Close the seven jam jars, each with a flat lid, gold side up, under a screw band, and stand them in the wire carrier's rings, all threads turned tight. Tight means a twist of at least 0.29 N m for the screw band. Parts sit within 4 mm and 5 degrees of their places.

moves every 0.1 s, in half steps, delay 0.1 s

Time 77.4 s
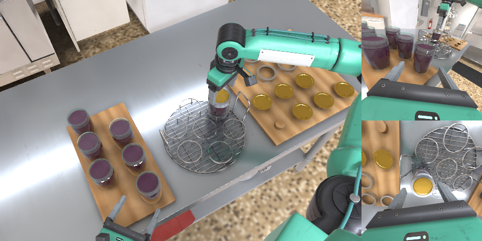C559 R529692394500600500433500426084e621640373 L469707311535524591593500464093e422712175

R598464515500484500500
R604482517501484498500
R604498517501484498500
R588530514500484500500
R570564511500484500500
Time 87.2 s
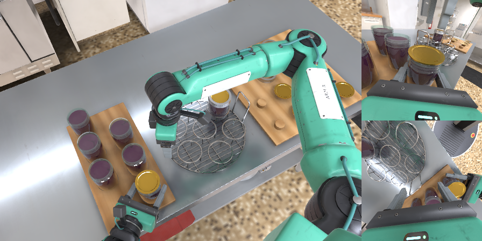C559 R490687351499600500497500400085e573643387 L476710328535524591593500464066e429719192

R553492587501464498500
R552494589500464500500
R551496587502464501500
R553494587502462501500
R553494587502462501500e553488485
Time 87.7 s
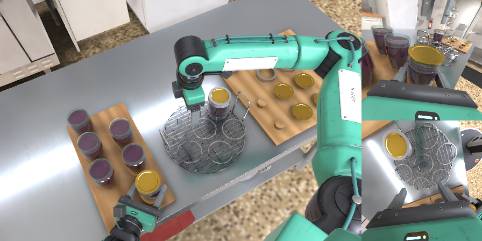C559 R502686374500600500527500404085e595642384 L476710328535524591593500464066e429720192

R552496589502462501500
R552496589502462501500
R553496587502462499500
R551496587502464499500
R550498589502464501500
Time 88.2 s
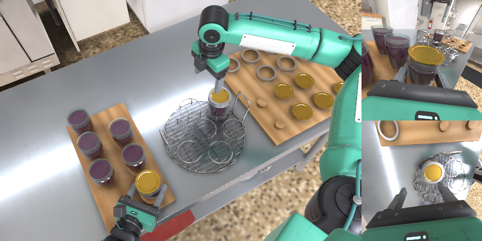C559 R517685399500600500559500420085e608641380 L476710328535524591593500464066e429720192

R552502589502462501500
R553506587502462501500
R552516585502462501500
R548528582502462499500e498500501
R544544576502464499500e493500504
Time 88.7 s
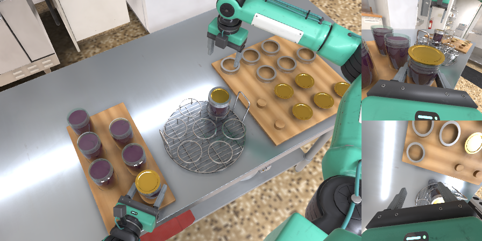C559 R532689426499600499585500448085e612641378 L476710328535524591593500464066e429720192

R540556569502464501500
R533570556502466501500
R525574543502470501500
R514564529502478501500
R506544514502486501500
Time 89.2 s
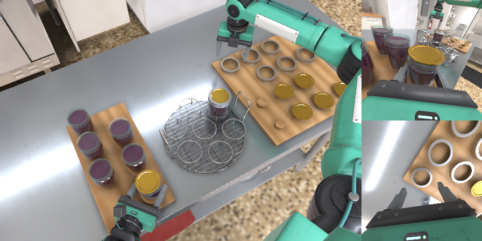C559 R541704441500600499597500474085e610644378 L476710328535524591593500464066e429719192

R503522503
R501506498502498501500
hold
hold
hold
hold
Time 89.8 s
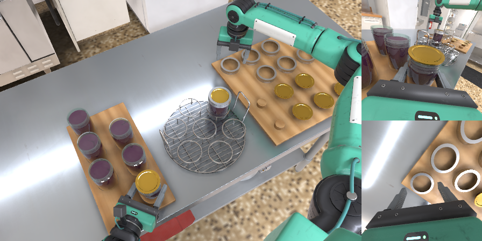C559 R542711443500600500598500481085e609645379 L476710328535524591593500464066e429719192

hold
R499494496
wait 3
R501512498
R501526498
R501534496501500498500
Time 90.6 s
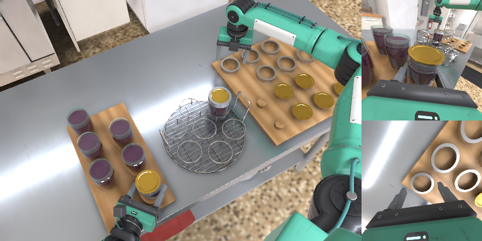C559 R542712443499600500598501481085e609645379 L476710328535524591593500464066e429719192

R499534498
R499526498
R499518496
R501508496
hold
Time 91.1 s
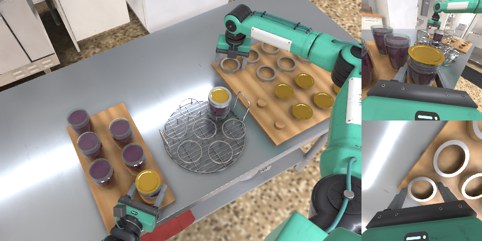C559 R542720443500600500598500481085e608648379 L476710328535524591593500464066e429719192

hold
R499496498500500500475
hold
hold
hold
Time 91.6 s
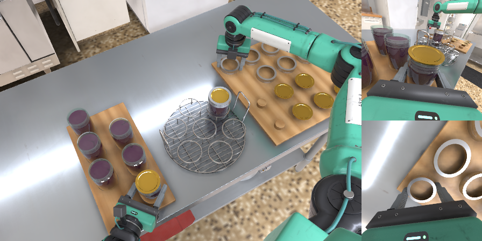C559 R541721443500600500598500481073e608648379 L476710328535524591593500464066e429719192

R501492498
R501472496502496501500
R500446494502488501500
R495420482500478500500
R488404469498472499500
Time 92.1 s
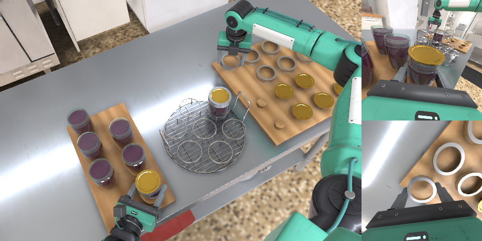C559 R541713443500600501599500487073e609647379 L476710328535524591593500464066e429719192

R484396457500466500500e511474497
R480400450500462500500e509476497
R474412436500462500500e507482498
R468426421498462499500
R462444411498462499500
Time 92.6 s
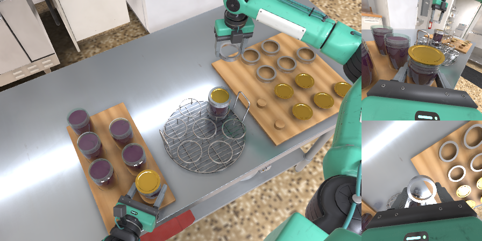C559 R536688430500600501598500520073e613641377 L476710328535524591593500464066e429719192

R457460401500462500500
R456476397500462500500
R455486394498462499500
R453496394498462499500
R453500394498460499500e478500512
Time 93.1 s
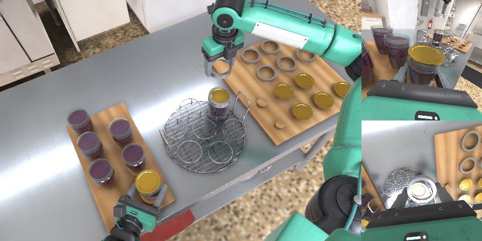C559 R524680404500600501585500553073e613640377 L476710328535524591593500464066e429719192

R453502394498460499500e471496514
R453502394498462499500
R453504394500462500500
R453506394500462500500
R454506396498462499500
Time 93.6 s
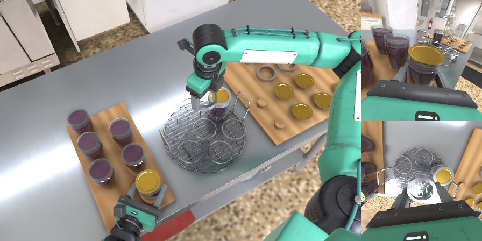C559 R512681376500600501560499580073e605640381 L476710328535524591593500464066e429719192

R455506394498462499500
R454508396499464502500e421504518
R454510396499462502500e418500517
R454508396498462499500e407504516
R454508396498462499500e397506510
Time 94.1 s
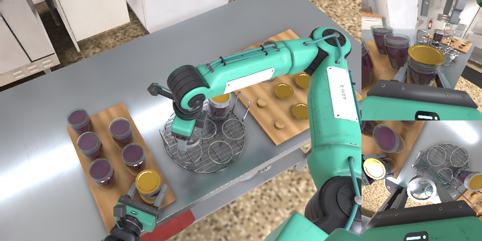C559 R500683348500600501528500596073e586641386 L476710328535524591593500464066e429719192

R456510399500464500500
R460508406500468500500
R468506426500478500500
R479504446500486500500
R490502470
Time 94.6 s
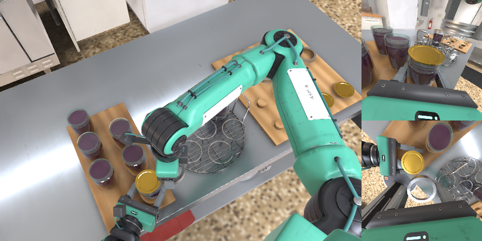C559 R489686324500600501501499600073e559643386 L476710328535524591593500464066e429720193

hold
R501498498
hold
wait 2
R501500498
hold
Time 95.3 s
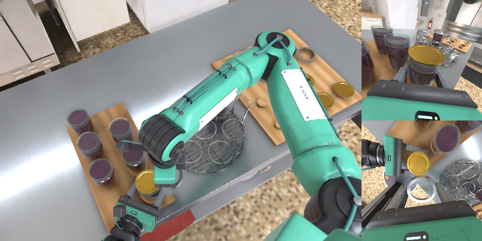C559 R488686322500600500499500600073e554643386 L476710328535524591593500464066e429720192

hold
R502498499
hold
hold
R482504499500498506500
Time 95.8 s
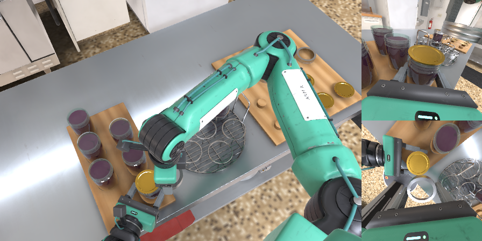C559 R488686322500600500499500600073e555643386 L476710328535524591593500464066e429720192

R461510498499498510500
R447516496500500513500
R444522498500500515500
R457524497500500515500
R473522500500500513500
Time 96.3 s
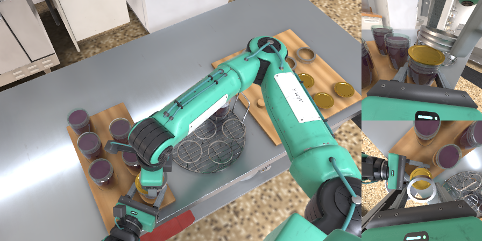C559 R477691322491600500499500600073e550646385 L476710328535524591593500464066e429720192

R488518498
R497512497
R497506497
R496502499
R496502499501500498500
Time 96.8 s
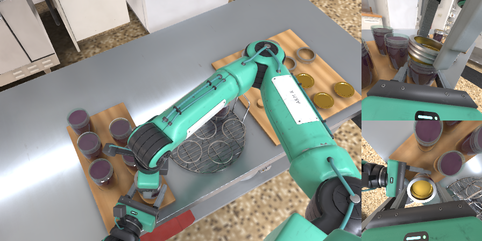C559 R474695322486599500498500600073e550650384 L476710328535524591593500464066e429720192

R499502498500500494500
R501502496501500490500
R501502496500500485500
R502504499500500485500
R502504499500500487500
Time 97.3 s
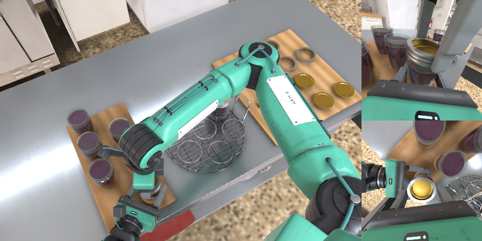C559 R473696322495600500498500600073e546649383 L476710328535524591593500464066e429720192

R502504499500500492500
R501504498
Re496492499
hold
hold
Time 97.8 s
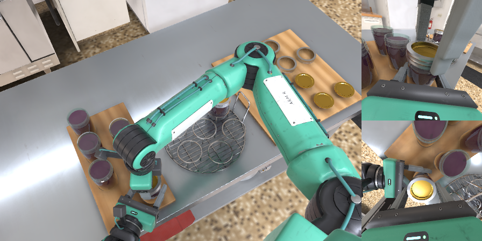C559 R474697322500600500498500600073e544649383 L476710328535524591593500464066e429720192

hold
R502500499502532501500
R502500499502564501500
R502502499502586501500
R502502499502598501500
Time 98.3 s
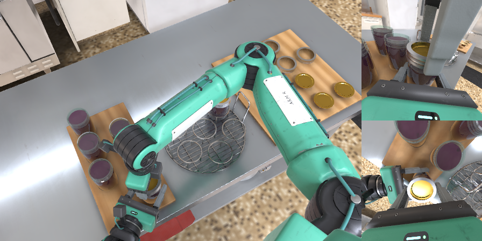C559 R474697322500600500529500596073e544649383 L476710328535524591593500464066e429719192

R502502499502604501500
R502502499500604500500
R502502499500604500500
R502502499501604498500
R502502499501604498500e498502499
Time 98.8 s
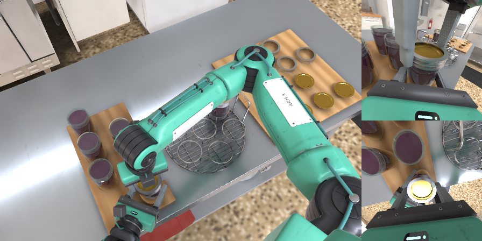C559 R474697322499600500595501530073e544652383 L476710328535524591593500464066e429719193

R502502499500604500500
R502502499500604500500
R502502499501604498500
R502502499501604498500
R502502499500604500500
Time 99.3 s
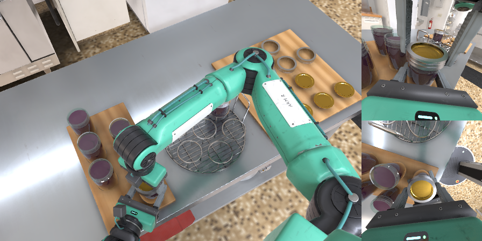C559 R474698322500600500578500438073e544653382 L476710328535524591593500464066e429719192

R502502499500606500500
R502502499500606500500
R502502499500604500500
R502502499500604500500e499506498
R501502498500606500500
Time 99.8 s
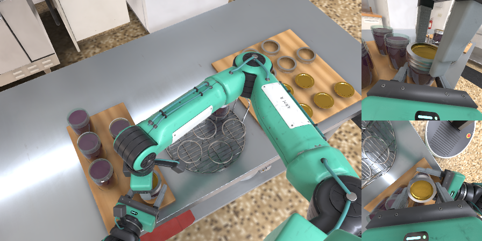C559 R474698322500600500492500400073e544657382 L476710328535524591593500464066e429719193

R501502498500604500500
R501502498500604500500
R501502498500604500500
R501502498500606500500e501492502
R501502498499604502500e503478505
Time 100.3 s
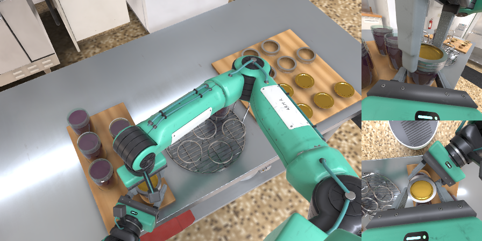C559 R474698322500600500412500452073e543659381 L476710328535524591593500464066e429719192

R501502498499604502500
R501502498502602501500
R501502498502592501500
R501502498499576502510e502506499
R501502498499544502509
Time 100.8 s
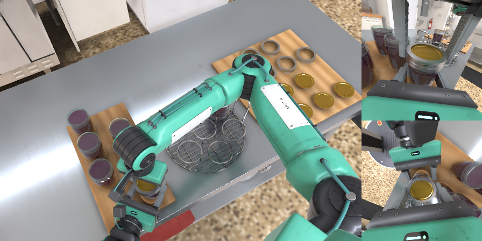C559 R474698322500600500408500540073e543658381 L476710328535524591593500464066e429719192

hold
hold
R502498499502494501500
R502498499502472501500
R501496498500444500500
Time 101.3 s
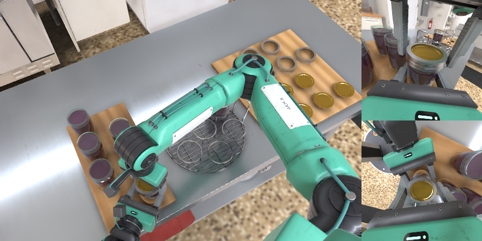C559 R474699322500600500412500547082e544658381 L476710328535524591593500464066e429719192

R501496498500420500500
R501498498500406500500
R501498498501402498500
R501498498501402498500e496488501
R501498496500400500500
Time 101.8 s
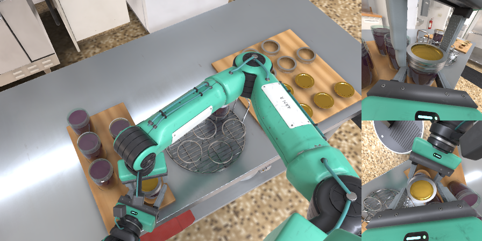C559 R474699322500600500405500470082e544657382 L476710328535524591593500464066e429719192

R501498496500402500500
R501498498500402500500e499488502
R501498498500400500500
R501498498500400500500
R501498496500400500500
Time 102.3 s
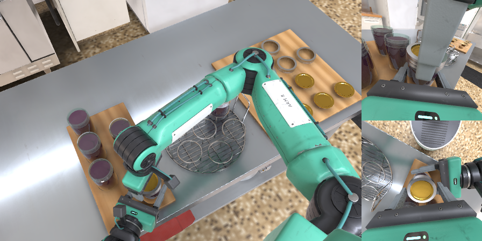C559 R474699322500600500467500405082e544653382 L476710328535524591593500464066e429719192

R501498498500402500500
R502498499500402500500e498488499
R502498499500402500500
R501496496500402500500
R501496496500400500500
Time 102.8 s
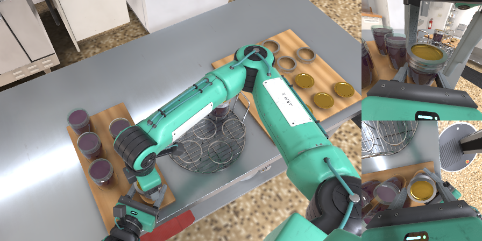C559 R474698322500600500556500417082e544651383 L476710328535524591593500464066e429719192

R501498498500402500500
R501498498502414501500e499490502
R501498498502430501500
R501498498500458500500
R501498498500486500500
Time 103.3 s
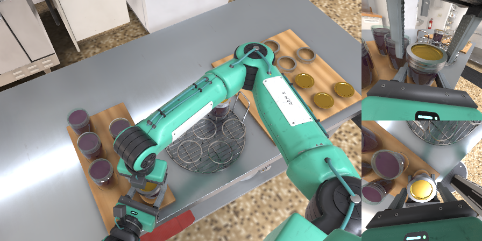C559 R474698322500600500598500480082e544649383 L476710328535524591593500464066e429719192

hold
R502498499500500500489
hold
hold
R501498496500500500495
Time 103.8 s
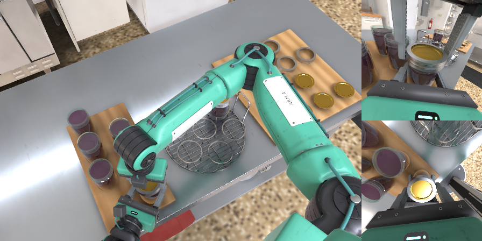C559 R474698322500600500599500483074e544649383 L476710328535524591593500464066e429720192

R501498498500506500500
R501500498500530500500
R501500498500558500500
R501500498500582500500
R501500498500594500500
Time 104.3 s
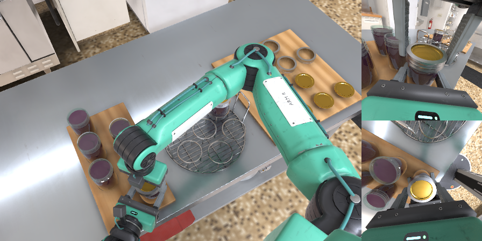C559 R474698322500600500589500454073e544650383 L476710328535524591593500464066e429719192

R501500498500598500500e500502500
R501500498500602500500
R501500498500602500500
R501500498500600500500
R501500498500600500500
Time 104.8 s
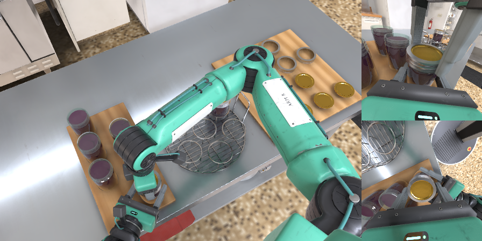C559 R474698322500600500516500401073e544652383 L476710328535524591593500464066e429719192

R501500498500602500500
R501500498500600500500
R501500498500600500500
R501500498500602500500e497504497
R501500498500602500500
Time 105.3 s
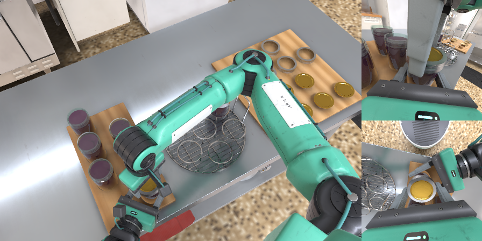C559 R474699322500600500429500429073e544655382 L476710328535524591593500464066e429719192

R502500499502602501500
R502498499502598501500
R501498498500588500500
R501498498500574500500
R501500496500546500500
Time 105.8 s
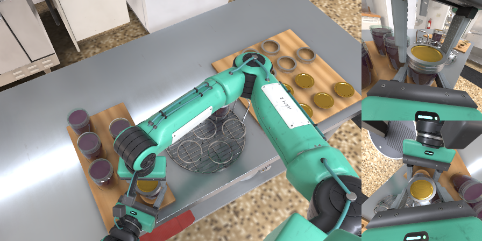C559 R474699322500600500400500508073e544657382 L476710327537524590593500462066e428718192

hold
hold
hold
R501498498500504500490 L501498498500496500527
hold
